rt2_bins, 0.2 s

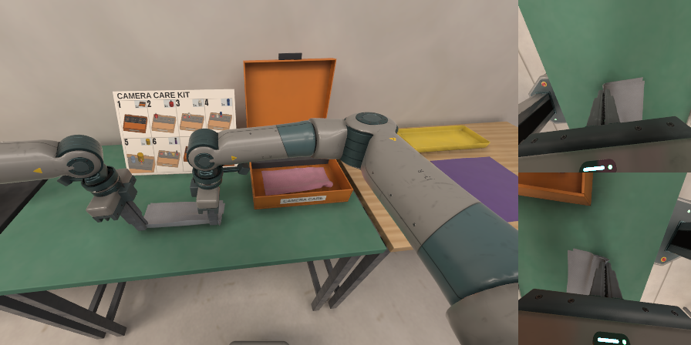R 485 136 33, -1 8 -100, -100 -9 0, 2. L 466 343 34, 1 -8 -100, 100 9 0, 3. Base. Head 0 44. Camera 138 3 558, 72 0 -69, 0 -100 0

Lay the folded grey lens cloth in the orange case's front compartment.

0 132 128 143 128 128 128 255 132 128 143 128 128 128 243 128 128 128 128 128
